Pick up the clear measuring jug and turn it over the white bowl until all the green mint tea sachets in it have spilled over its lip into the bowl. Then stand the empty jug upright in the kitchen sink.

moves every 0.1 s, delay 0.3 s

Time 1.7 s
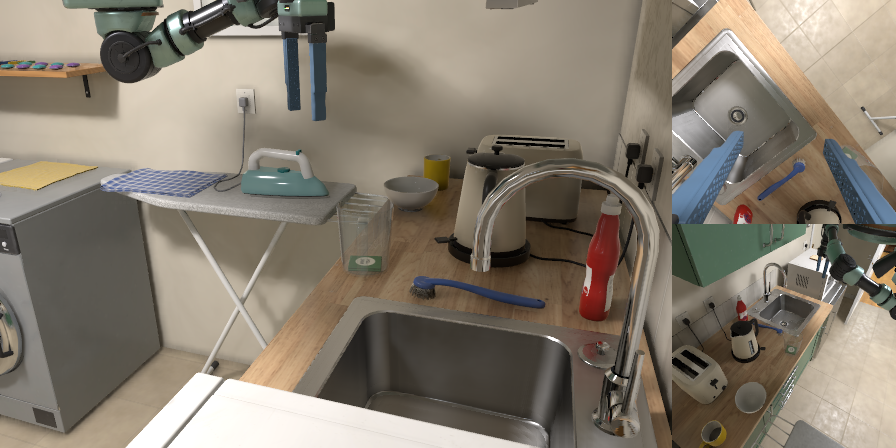C522 R490537443500600500458500591080e474495514

hold
R500502500
R500507500e500507500
R500513500e500514500
R500519500e500519500
R500523500e501521501
R500524500e501521501
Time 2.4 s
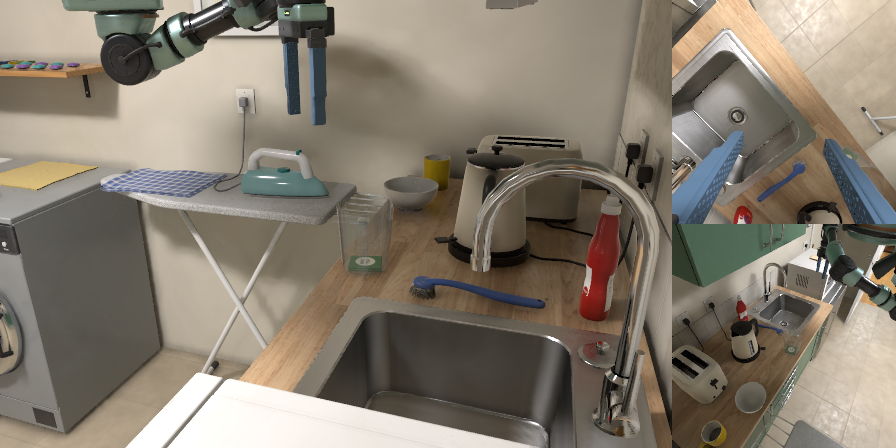C522 R490540443500600500458500591080e474498514

R500521500e500520500
R500521500e500521500
R500519500e500520500
R500519500e500519500
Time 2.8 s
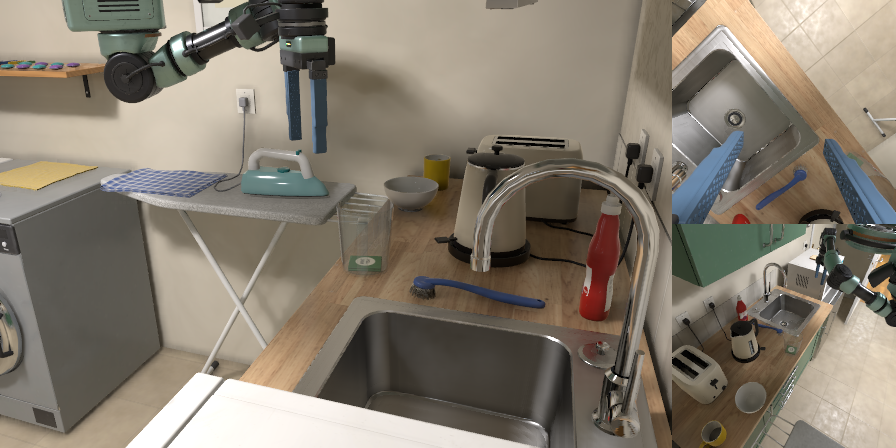C522 R490550443500600500458500591080e475507514

R500520500e500519500
R500519500e500519500
R500518500e500519500
R500518500e500518500
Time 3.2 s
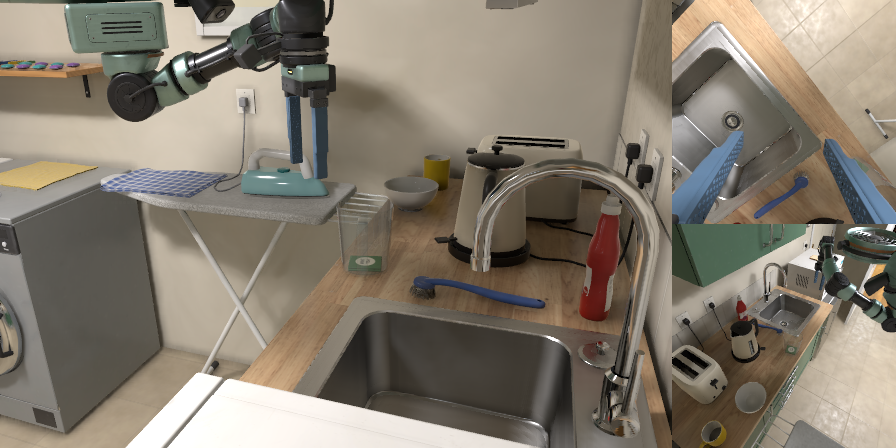C522 R490559443500600500458500591080e475516514

R500518500e500518500
R500518500e500518500
R500518500e500518500
R500516500e499517500
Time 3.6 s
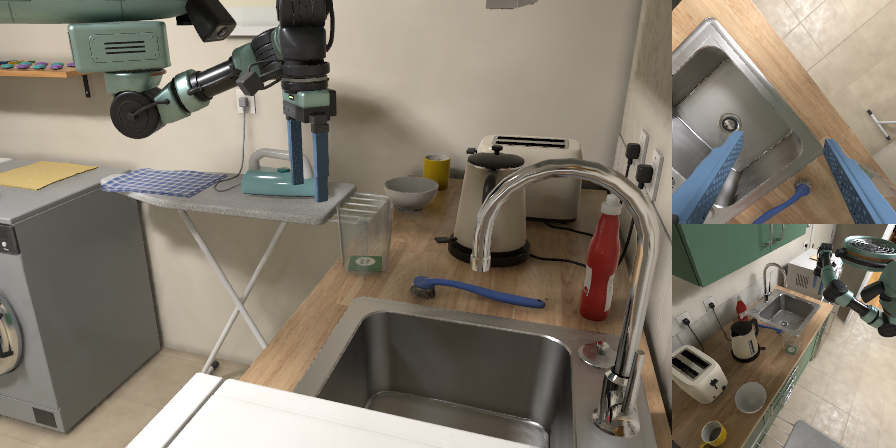C522 R490567443500600500458500591080e475524514

R500512500e498516499
R500506500
hold
hold
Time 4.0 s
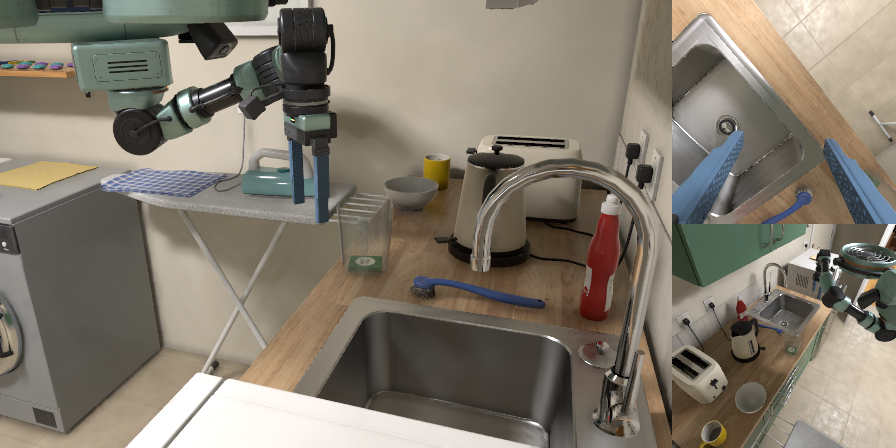C522 R490574443500600500458500591080e474531514

hold
hold
R501504504498494500460
R502508508497489499460
R503510510496485499460
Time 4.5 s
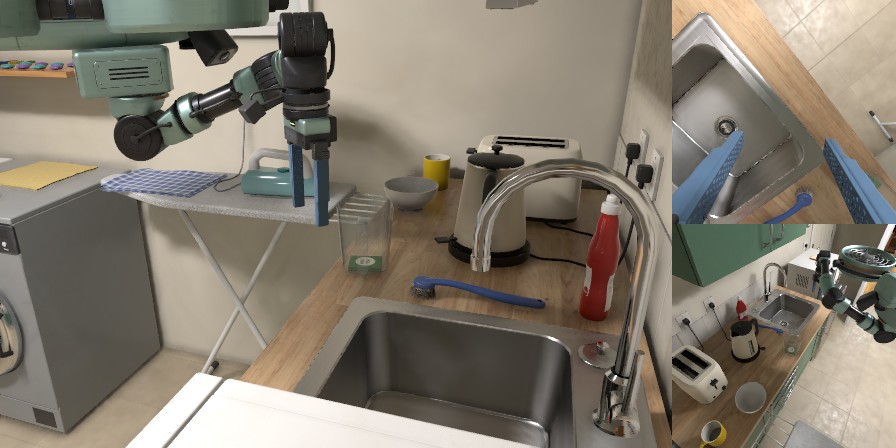C522 R490574443500600500458500591080e474532514

R504511511495483499500
R504511512495483499500
R503510513495483499500
R502509513495482499500
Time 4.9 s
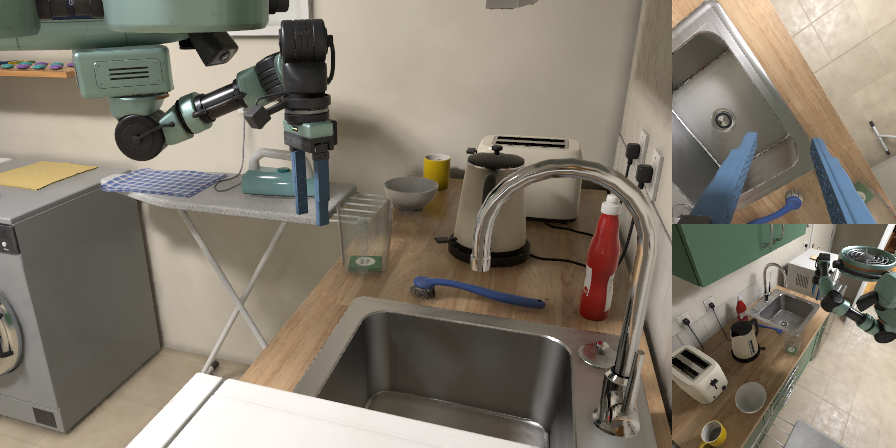C522 R491578446501600495442505582039e476533522

R502509513496482499500
R502508514496483499500
R503508515495483499500
R503507515495482499500
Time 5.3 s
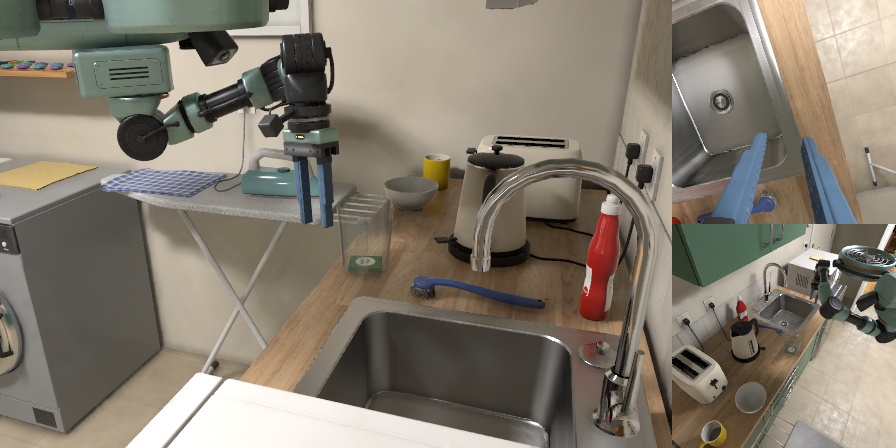C522 R492582452506599489423512562035e475535533

R502506515495482499500
R502505515495482499500
R502505515495483499500
R501505515495483499500
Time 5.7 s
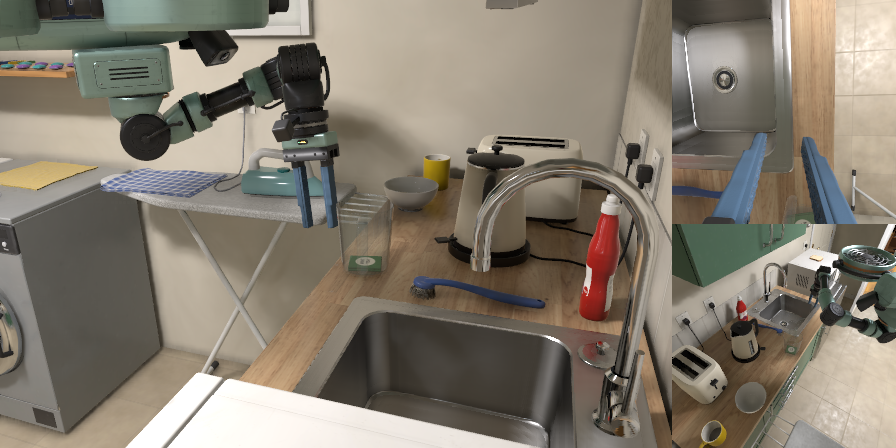C522 R493585458511598484409517538035e474535544

R501505515496482499500
R502504516496482499500
R502503516495483499500
R501503516495483499500
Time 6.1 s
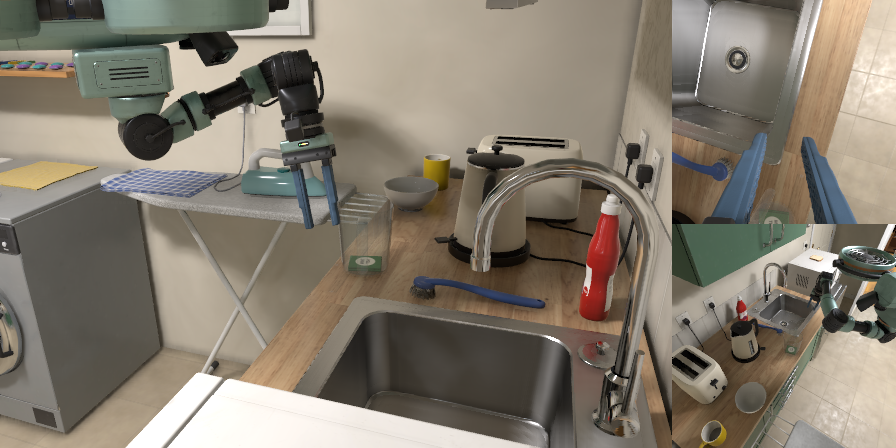C522 R494588465518596480403520512035e470535553

R501503516495482499500
R502503515495482499500
R502503515496483499500
R502502516496483499500
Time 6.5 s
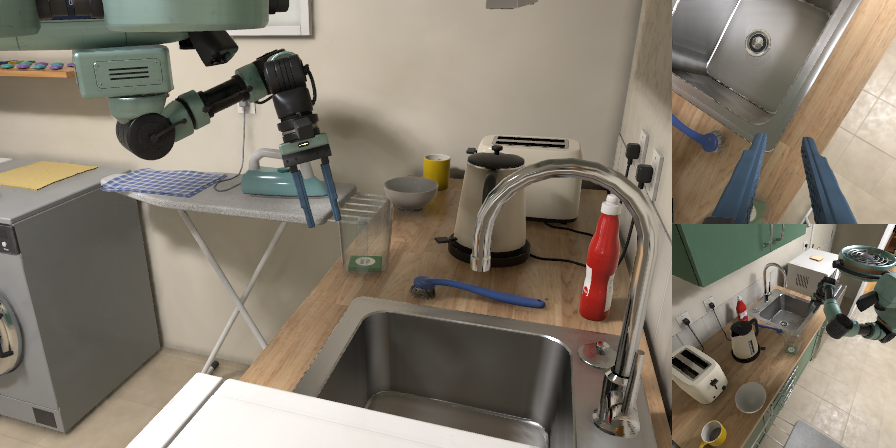C522 R495589472525595479404522483035e466535561

R501502516495482499500
R501502515495482499500e491501512
R502502515496483499500e493502509
R502502515496482499500e492500510
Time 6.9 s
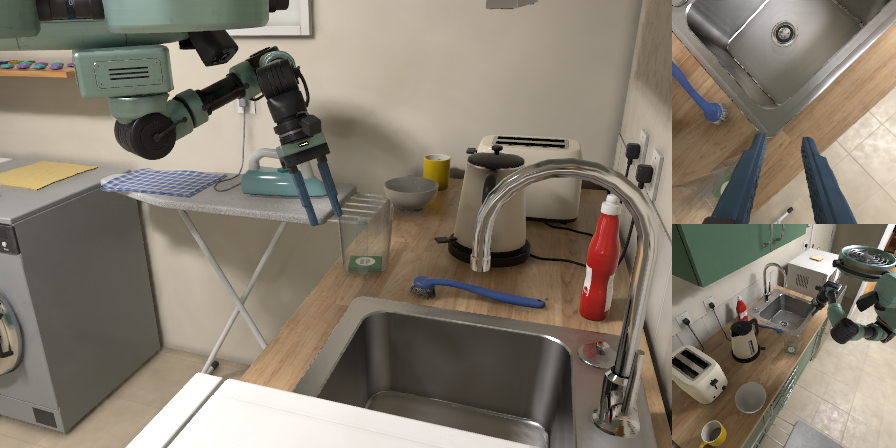C522 R496590479532593480412521457035e461534567

R502502515495482499500e491498509
R502502514495482499500
R502503514495483499500
R502503514496483499500
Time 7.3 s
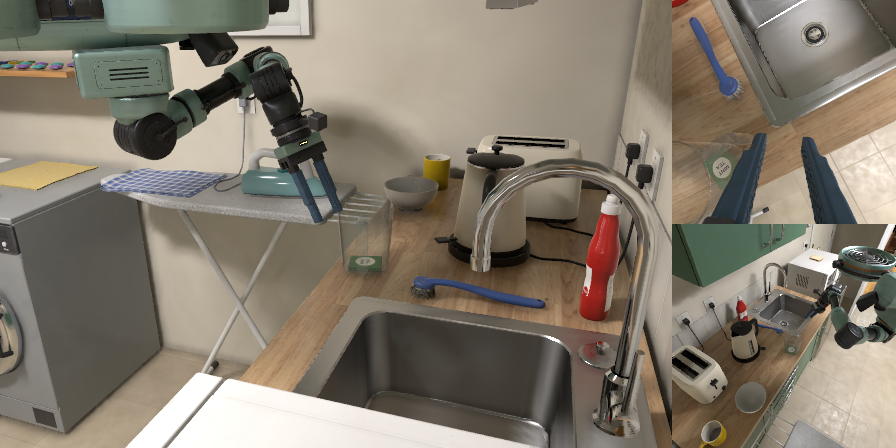C522 R496591486539591483428518433035e458534571

R502502513496482499500
R502502512495482499500e498504504
R502503512495482498500e502514505
R502503511496483499500e503512503
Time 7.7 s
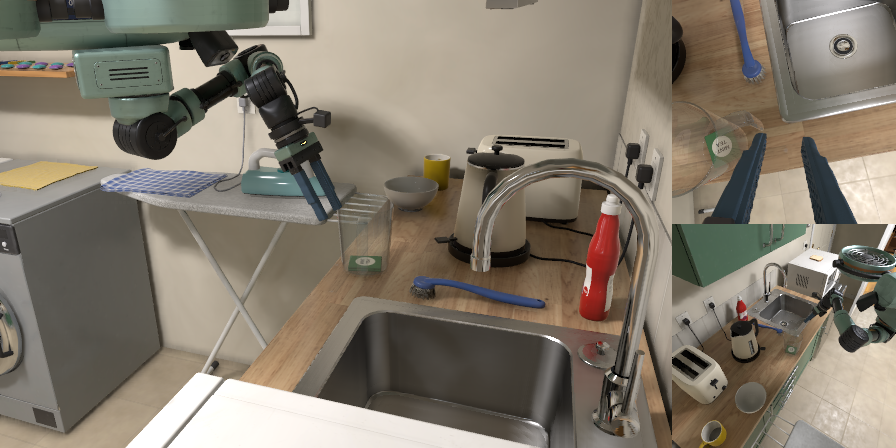C522 R497592492544589488449514415035e455533574

R502503510496483499500
R503502509496484499500
R502502508497487499500
R502502505498493499500
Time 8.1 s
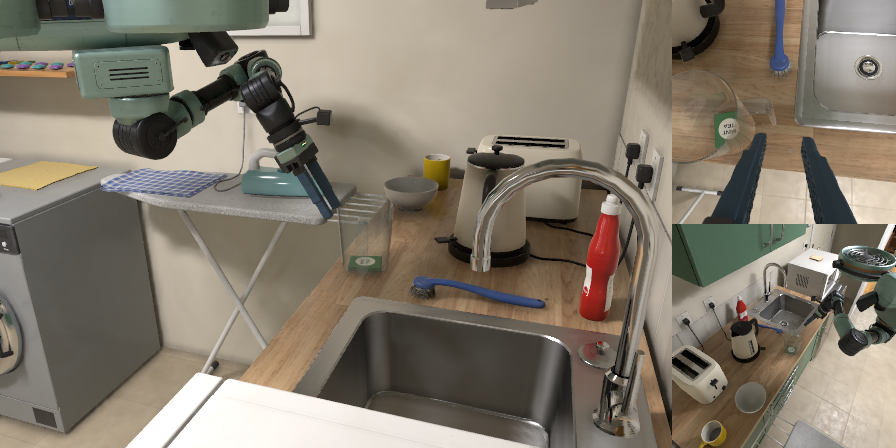C522 R498593497548587494473508404035e455537575

R501501501
hold
hold
R507512498
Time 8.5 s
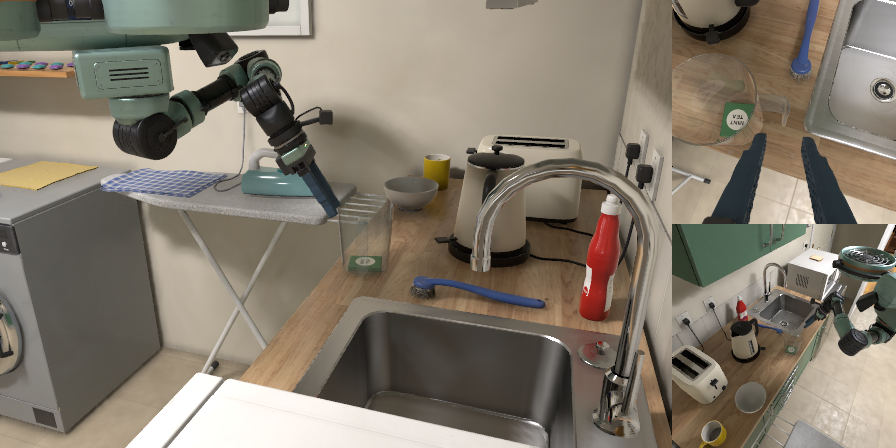C522 R499594500550586498489504401035e455537576

R515524497500499500500
R520532497
R521534498
R519533499
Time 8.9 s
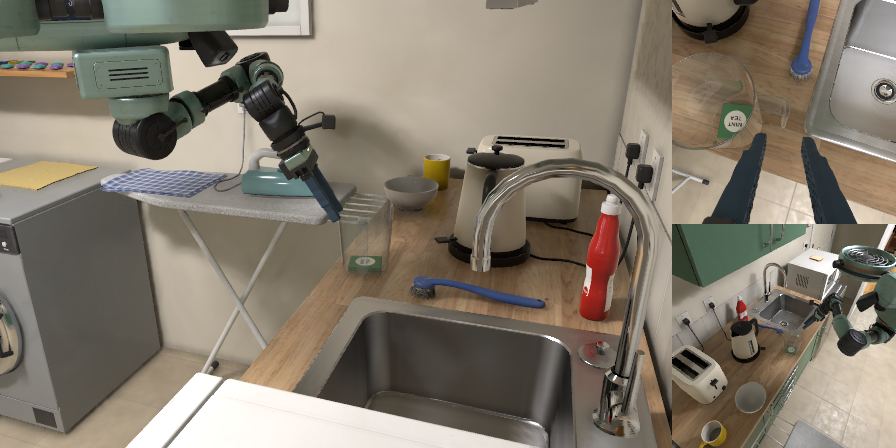C522 R502599499550586498489504401035e457539574

R516529499
R513523499
R510518500
R507513500
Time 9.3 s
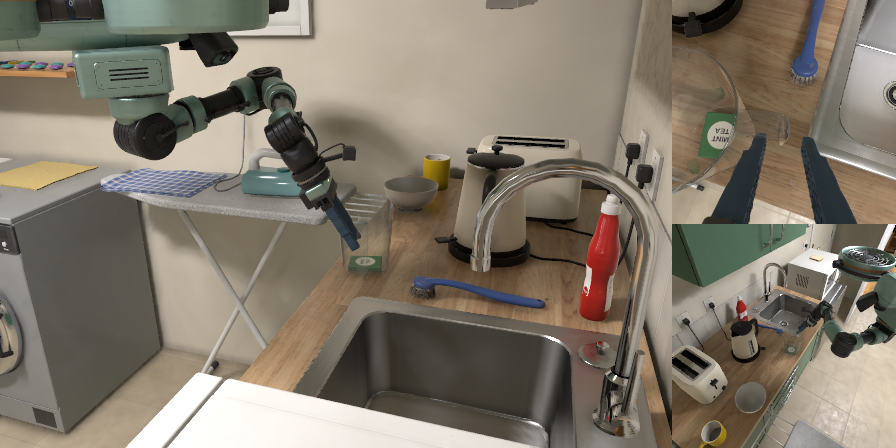C522 R511614498550586498490504401035e462547572

R505509500
R503504500
hold
R500500500
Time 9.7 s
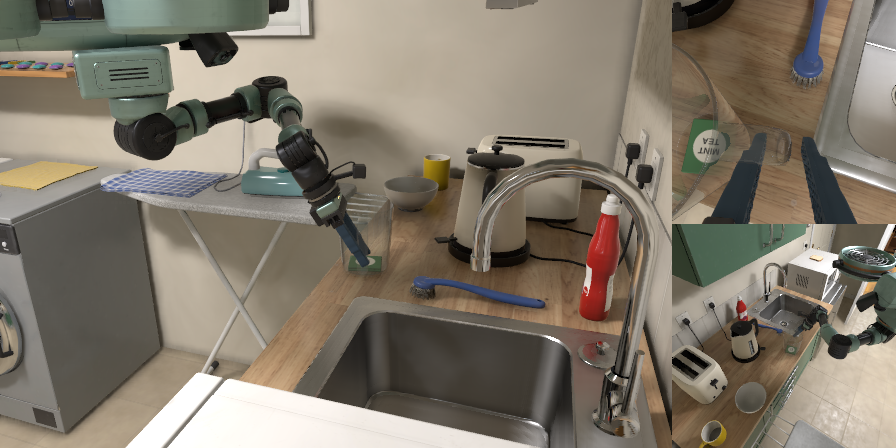C522 R514620498550586498490504401035e463551571

hold
R500500500500500500465
hold
hold
hold
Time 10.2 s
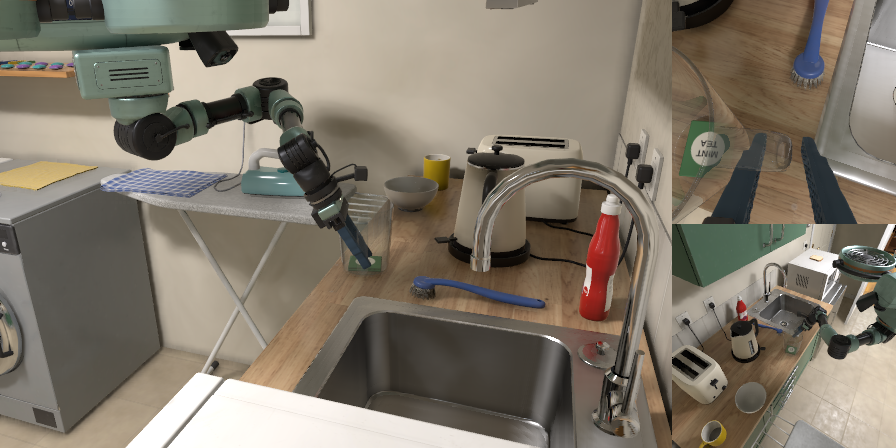C522 R515620498550586498490504401025e463551571

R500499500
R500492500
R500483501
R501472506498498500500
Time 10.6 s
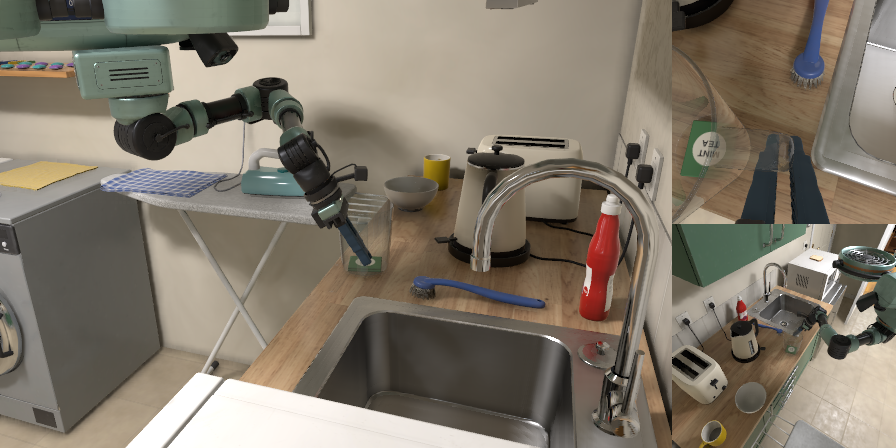C522 R515620498550586498490504401010e463551571

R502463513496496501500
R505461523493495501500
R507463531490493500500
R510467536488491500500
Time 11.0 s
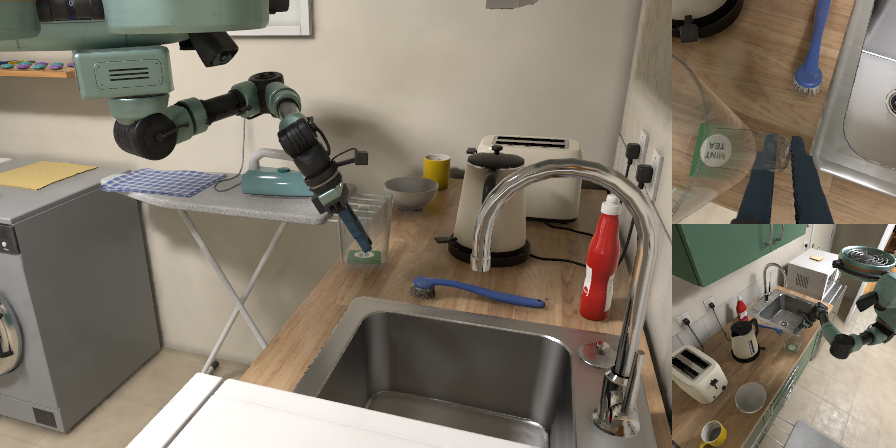C522 R515609501550587496492500400018e459546574

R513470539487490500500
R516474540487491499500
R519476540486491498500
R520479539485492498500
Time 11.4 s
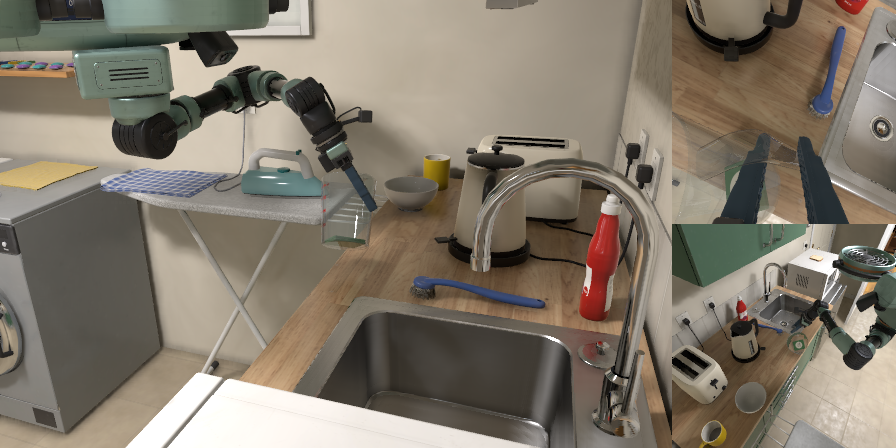C522 R519594516551585487505482402029e445546587

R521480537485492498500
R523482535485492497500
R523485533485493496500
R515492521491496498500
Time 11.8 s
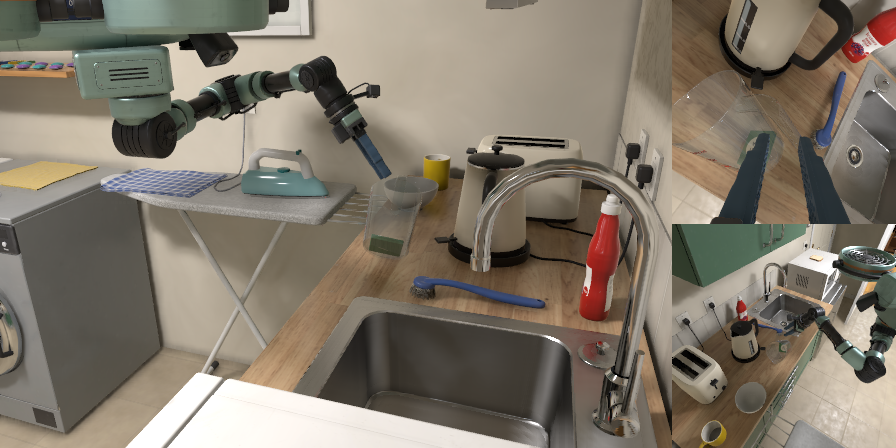C522 R528584533555579475516460410014e435553593

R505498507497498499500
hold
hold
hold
